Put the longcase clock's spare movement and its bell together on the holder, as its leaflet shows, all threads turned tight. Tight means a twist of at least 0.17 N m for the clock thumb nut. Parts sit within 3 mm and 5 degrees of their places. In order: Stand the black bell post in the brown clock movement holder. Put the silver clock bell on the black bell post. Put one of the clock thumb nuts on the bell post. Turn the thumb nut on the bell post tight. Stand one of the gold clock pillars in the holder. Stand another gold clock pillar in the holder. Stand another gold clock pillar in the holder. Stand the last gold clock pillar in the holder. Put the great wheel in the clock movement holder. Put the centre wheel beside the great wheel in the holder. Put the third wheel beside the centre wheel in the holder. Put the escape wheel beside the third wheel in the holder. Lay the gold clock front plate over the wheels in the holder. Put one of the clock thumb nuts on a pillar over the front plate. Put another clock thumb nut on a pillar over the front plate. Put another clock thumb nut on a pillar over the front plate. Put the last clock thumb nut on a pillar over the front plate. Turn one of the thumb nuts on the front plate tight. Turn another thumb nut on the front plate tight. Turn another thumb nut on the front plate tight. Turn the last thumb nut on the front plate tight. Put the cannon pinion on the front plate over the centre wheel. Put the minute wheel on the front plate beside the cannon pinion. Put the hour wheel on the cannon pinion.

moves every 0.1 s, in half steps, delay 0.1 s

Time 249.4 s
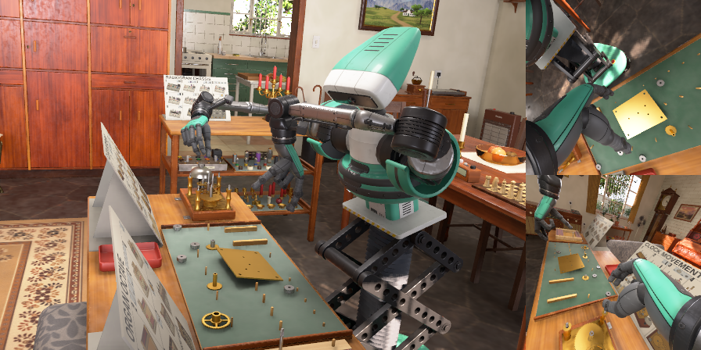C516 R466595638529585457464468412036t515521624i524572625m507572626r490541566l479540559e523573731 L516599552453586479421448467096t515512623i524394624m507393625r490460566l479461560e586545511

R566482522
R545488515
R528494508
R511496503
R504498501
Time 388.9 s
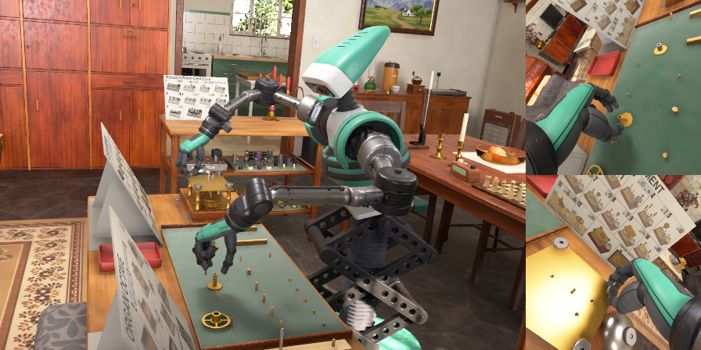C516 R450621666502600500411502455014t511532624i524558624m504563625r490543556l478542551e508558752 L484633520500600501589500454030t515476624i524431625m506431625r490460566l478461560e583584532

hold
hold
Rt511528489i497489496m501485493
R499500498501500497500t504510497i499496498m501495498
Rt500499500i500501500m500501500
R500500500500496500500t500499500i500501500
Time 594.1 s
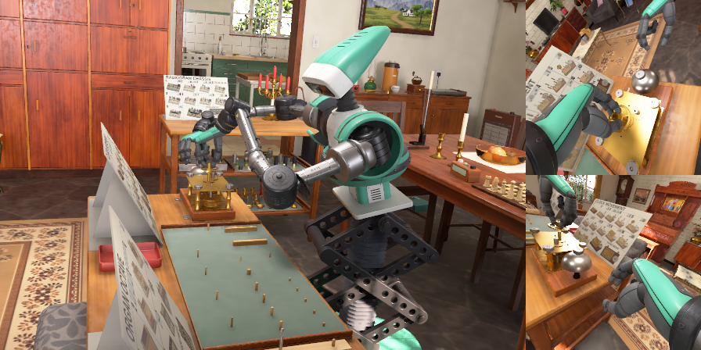C516 R445625716513586450437468429036t515521624i524572625m506572626r490540566l479539560e531576778 L465608655504600501593497463010t515468624i524444626m506441626r490458560l479460554e520601579

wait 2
L500500500
L501504497498500501500
hold
L500504500
L500504500
L500506500
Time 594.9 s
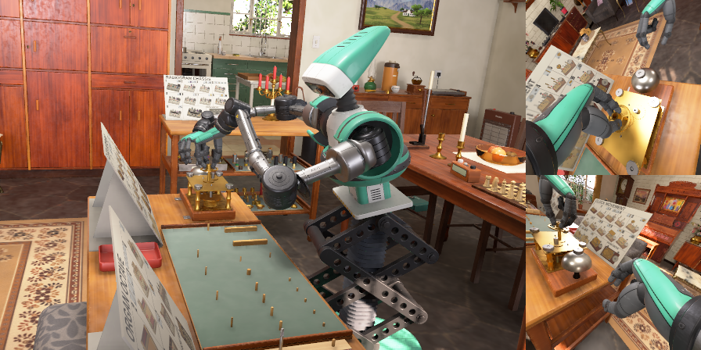C516 R445625716513586450437468429036t515521624i524572625m506572626r490540566l479539560e531576778 L465609655504600500593496463010t515468624i524444626m506441626r490458560l479460554e520601579

L502504499
L502506499
L500506500
L500508500
L500508500500500500500
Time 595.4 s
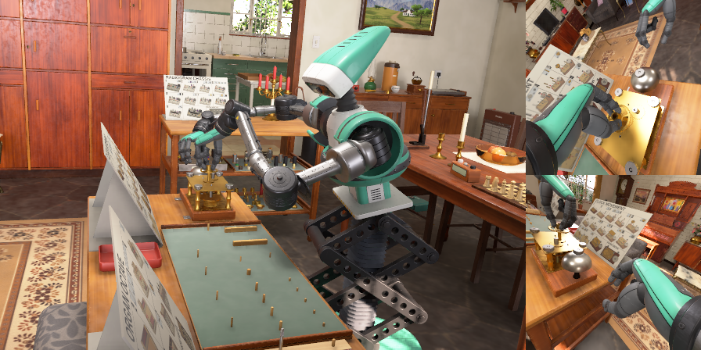C516 R445625716513586450437468429036t515521624i524572625m506572626r490540566l479539560e531576778 L465610655504600500593497463010t515468624i524444626m506442626r490458560l479460554e521602579

Lt502493499m500502499
hold
Lt502492498r499500499l500500499
hold
hold
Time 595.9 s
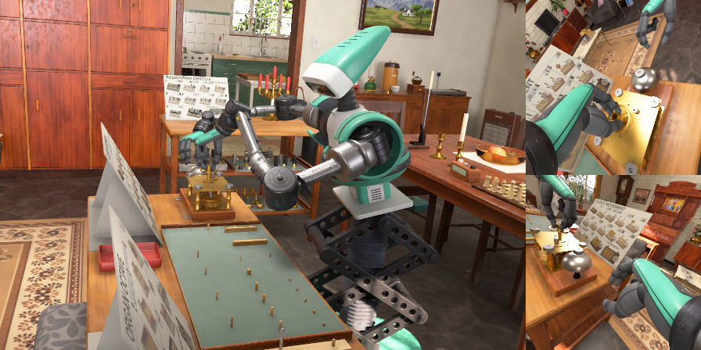C516 R445625716513586450437468429036t515521624i524572625m506572626r490540566l479539560e531576778 L465610655503600500593497463010t515468625i524445626m506442625r490458560l479460554e521602579

L500500500
L500494500
L500488500
L502486499t501494499
L502488499r500500501l500500501
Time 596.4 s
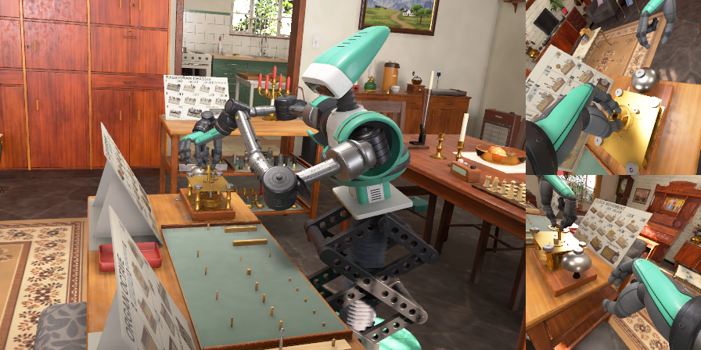C516 R445625716513586450437469429036t515521624i524572625m506572626r490540566l479539560e531576778 L465610655504600500593497463010t515468624i524444626m506442625r490458559l478460554e520602579

hold
hold
hold
hold
L503502501499500503500
L503504501497500505500
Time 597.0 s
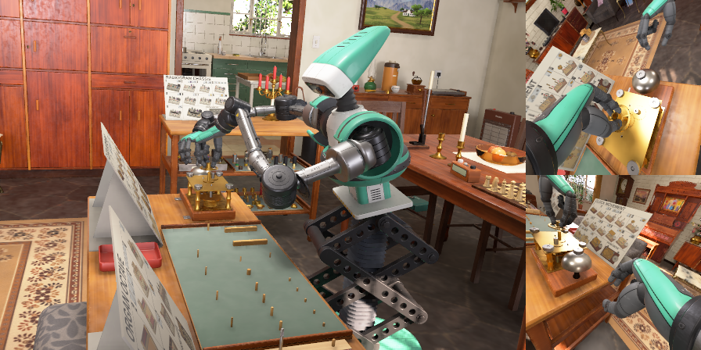C516 R445625716513586450437468429036t515521624i524572625m506572626r490540566l479539560e531576778 L465608655504600500593497463010t515468625i524444626m506442625r490458560l478460555e520601579

L503502501497500505500
hold
L500500500
hold
hold
hold
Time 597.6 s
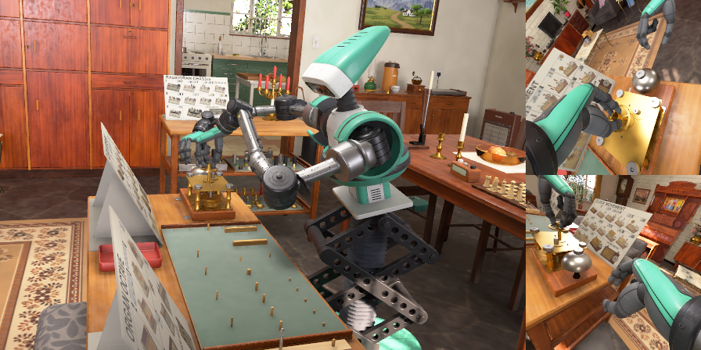C516 R445625716513586450437468429036t515521624i524572625m506572626r490540566l479539560e531576778 L465609655501600499593499463010t514468625i524444626m506442625r490458560l478460555e520601579

L502502499
L502504499501500497500
L502506499
L500506500499500498500
L500506500e501496496
L500506500
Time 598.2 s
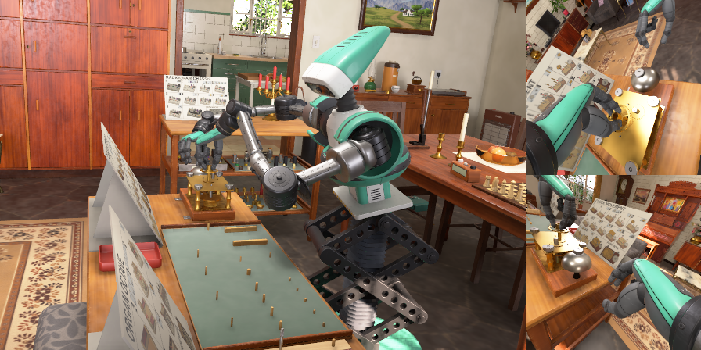C516 R445625716513586450437468429036t515521624i524572625m506572626r490540566l479539560e531576778 L466610655502600499593498463010t514468625i524444626m506442625r490458560l478460555e520602579

L500508500
L500510500
Lt502493498l501500500
hold
Lr500500499l501500499
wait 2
L502504499
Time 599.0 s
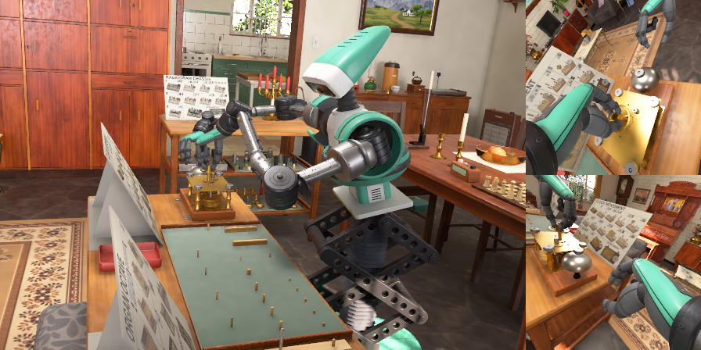C516 R445625716513586450437468429036t515521624i524572625m506572626r490540566l479539560e531576778 L466610655502600499593498463010t514468625i524445626m506442625r490459559l479460554e520601578

L502496499
L500490500
L500486500
Lt501494499m500501499
L502494499r500500501l500500501
L500498500
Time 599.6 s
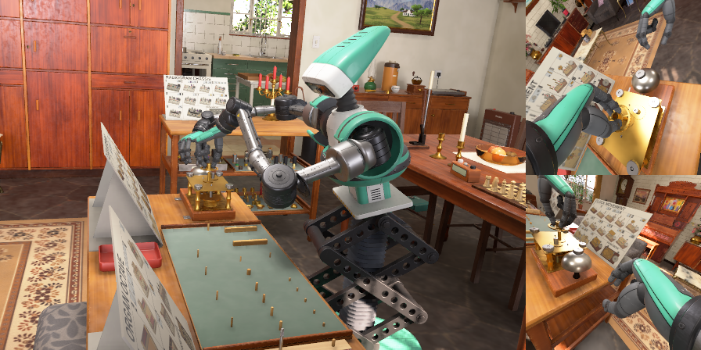C516 R445625716513586450437468429036t515521624i524572625m506572626r490540566l479539560e531576778 L466609655502600499593497463010t514468625i524444626m506441625r490459559l479460554e520600579

Lt502494498m500502499
hold
hold
L500500500504500499500
L499502498507500496500
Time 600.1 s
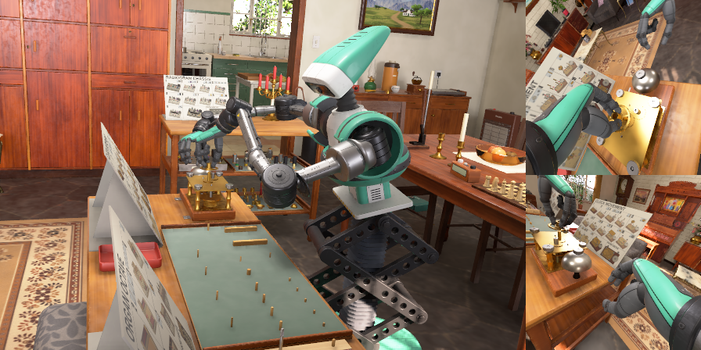C516 R445625716513586450437468429036t515521624i524572625m506572626r490540566l479539560e531576778 L466609655502600499593497463010t515468624i524444626m506441625r490459560l478460555e520600579

L499502498507500496500
hold
hold
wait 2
L500502500
L500504500
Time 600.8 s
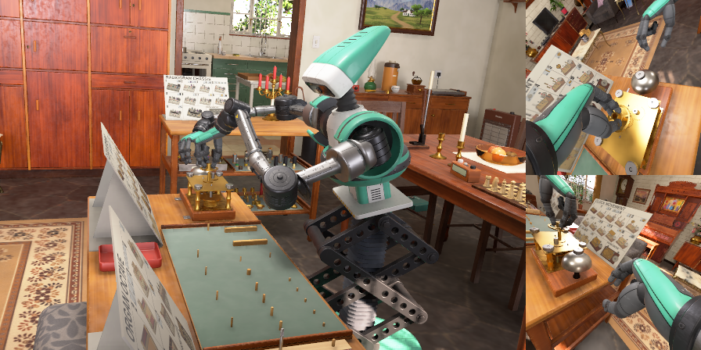C516 R445625716513586450437468429036t515521624i524572625m506572626r490540566l479539560e531576778 L465609655504600503593497463010t515468624i524444626m506441625r490459560l478460555e520601578

L500506500
L500506500
L502506499t502493498r500500499l501500499
L502506499
L502506499
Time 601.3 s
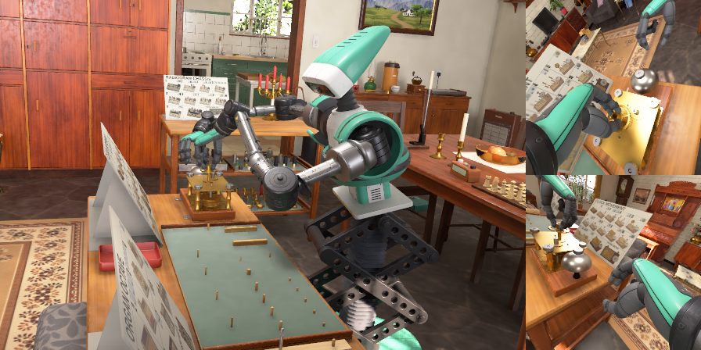C516 R445625716513586450437468429036t515521624i524572625m506572626r490540566l479539560e531576778 L465610655504600503593497462010t515467624i524444626m506441625r490459560l478460554e521602578

L500508500i499505498m500503499
hold
hold
hold
L502502499
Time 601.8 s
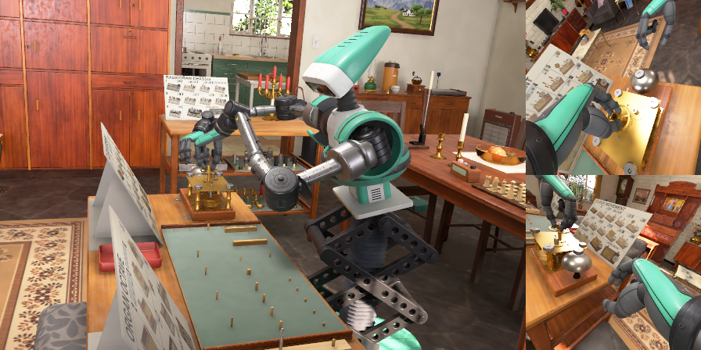C516 R445625716513586450437468429036t515521624i524572625m506572626r490540566l479539560e531576778 L465611655504600503593497463009t515468624i524445626m506442625r490459559l479460554e521602578

L502494499
L500490500
L500486500
L503490501t502495499i499503499m500501500
L503494501r500500501l500500501
hold
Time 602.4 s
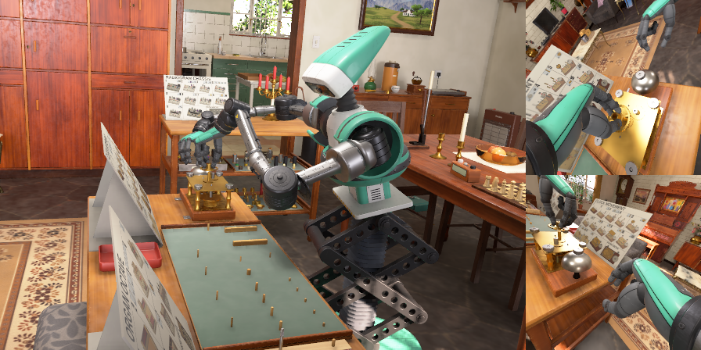C516 R445625716513586450437468429036t515521624i524572625m506572626r490540566l479539560e531576778 L466609655504600503593497463010t515468624i525444626m506441625r490459559l479460554e520601579

L500498500t501494499
hold
hold
L500500500501500502500
L501502497
